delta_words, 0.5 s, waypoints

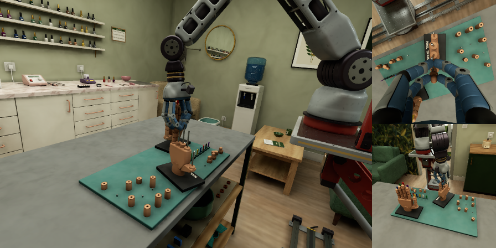R -6 212 657, 14 98 -12, -79 4 -61, 0, tips 18 -7 146, 18 6 146, -18 13 147, -18 -14 147. Camera 412, 3 30 95, 100 -9 0

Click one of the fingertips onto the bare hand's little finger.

R left 3 up 1 near 2t500502499i500496499m500495497r500506498
